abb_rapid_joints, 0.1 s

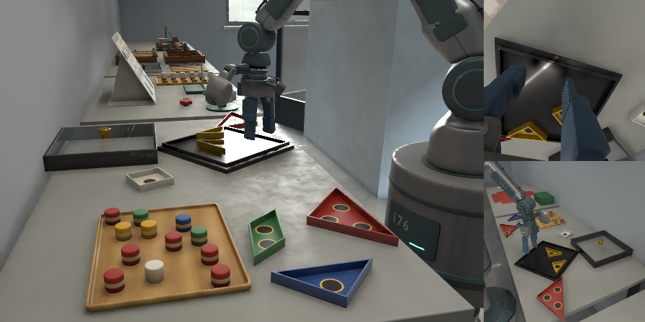R joints 51 28 111 5 39 13, 364 -384 64, 6 1 -100, 92 39 6, 63. Torso joints 106. Base. Camera 854 653 394, -38 -86 -33, -91 41 0
MoveAbsJ [50.6,28.0,111.4,5.1,38.9,12.8], vmax, fine, tool0;
g_MoveTo 62.9;
Set_torso [105.5];
Set_base [0.0,0.0,0.0];

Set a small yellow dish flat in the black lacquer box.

MoveAbsJ [50.5,29.0,111.8,5.1,37.7,12.7], vmax, fine, tool0;
Set_base [0.0,-0.1,0.0];
